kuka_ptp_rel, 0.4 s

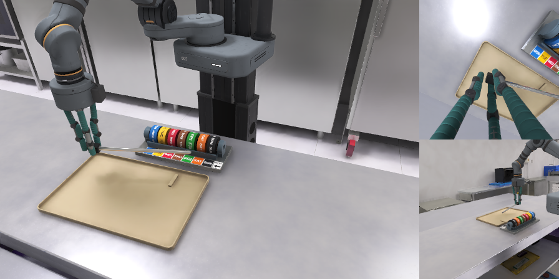R joints 44 -54 45 89 -14 53 -90, 587 -37 96, 0 0 -100, -100 7 0, 26. Torso joints 877. Base. Camera 991 624 592, -68 -46 -57, -54 84 -3

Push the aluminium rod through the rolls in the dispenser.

PTP_REL {A1 -0.43, A2 -2.98, A3 -3.35, A4 3.81, A5 1.73, A6 -0.59, A7 12.06}
GRIP(0.0)
